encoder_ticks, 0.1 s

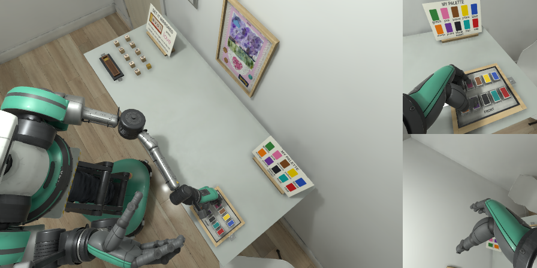R joints 60 -10 -6 127 -1 -89 101, 514 -99 559, 67 72 17, 74 -65 -13, 96, tips 15 -12 123, 21 106 124, 4 106 125, -13 107 122, -28 104 102. L joints 72 6 -76 62 29 -67 115, 663 -54 35, 25 -47 -85, -74 -65 14, 26, tips 15 -19 124, 14 -75 126, 7 -44 74, -10 -40 66, -22 -39 59. Torso joints 269. Base. Camera 585 -80 1004, 0 35 -94, 100 8 3
2730,1935,1979,3492,2038,1040,3200,96,15,-12,123,21,106,124,4,106,125,-13,107,122,-28,104,102,2870,2116,1185,2749,2380,1285,3353,26,15,-19,124,14,-75,126,7,-44,74,-10,-40,66,-22,-39,59,269,0,0,2048

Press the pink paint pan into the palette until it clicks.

2737,1933,1977,3493,2036,1034,3201,96,15,-12,123,21,106,124,4,106,125,-13,107,122,-28,104,102,2872,2198,1180,2912,2358,1248,3426,30,15,-18,125,12,-82,126,7,-44,74,-10,-40,66,-21,-39,59,268,0,0,2048
